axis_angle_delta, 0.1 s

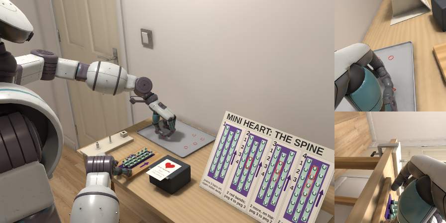R 463 191 29, 76 20 -62, -20 98 7, 43, tips 13 15 151, 21 103 153, 8 55 93. L 749 299 25, -7 -9 -99, -53 85 -4, 0, tips 24 -48 134, 29 -63 135, 9 -56 80. Camera 20 -893 832, 48 76 -44, 83 -55 -5

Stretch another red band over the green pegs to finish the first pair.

right position: 0.1 0.0 -1.6; rotation: -0.69 0.71 0.13 1.9; gripper: 4.0; thumb: 1.1 0.1 0.1; index: 0.5 -0.4 0.1; middle: 0.0 0.0 0.0
left position: -0.6 -0.4 0.8; rotation: -0.44 0.90 0.08 0.1; thumb: 0.0 -0.3 -0.2; index: 0.0 0.3 -0.2; middle: 0.0 0.1 0.2
